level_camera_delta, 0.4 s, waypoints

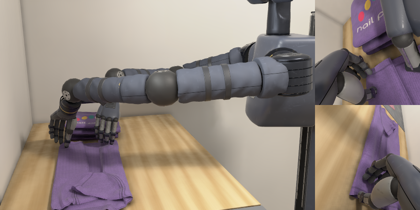R -169 402 1195, -15 99 -1, 3 0 -100, 26, tips 15 26 125, 21 67 125, 4 67 125, -13 68 122, -28 70 109. L -317 401 1165, -17 98 -7, 40 0 -92, 26, tips 15 -26 124, 21 -67 125, 4 -67 125, -13 -68 122, -28 -70 109. Base. Camera 1226, 0 23 97, 100 2 0

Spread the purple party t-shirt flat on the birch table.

R500506500500500500499i500500500m500501500r500500500l500500500 L499505500500500500501t500500500i500500500m500500500r500500500l500500500 B500500500
